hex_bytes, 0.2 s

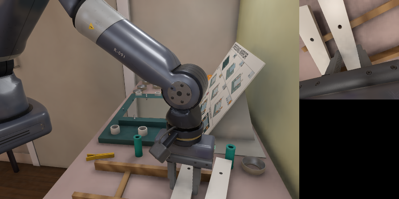R 58 337 336, 0 100 -1, -93 1 36, 37. Base. Camera 375, -2 37 93, 100 5 0

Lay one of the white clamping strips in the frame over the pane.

8008047F3800800800BF8800800800
